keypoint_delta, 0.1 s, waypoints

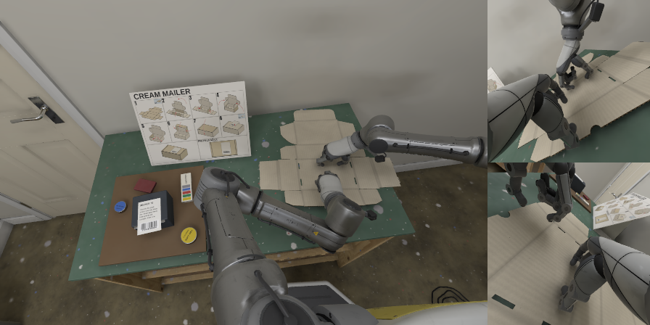R 292 816 496, -1 100 6, -100 -1 0, 30, tips 14 19 122, 16 83 123, 6 47 80, -11 44 72. L 242 777 364, 1 97 22, 0 22 -97, 30, tips 14 -19 122, 16 -82 123, 7 -47 80, -11 -43 71. Base. Camera 823, -5 84 54, 100 6 0

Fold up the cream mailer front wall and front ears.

R501514498506500498497501499t500500502i499504502m500500500r500500500 L509535486497499495496504487t500501500m500500500r500500500
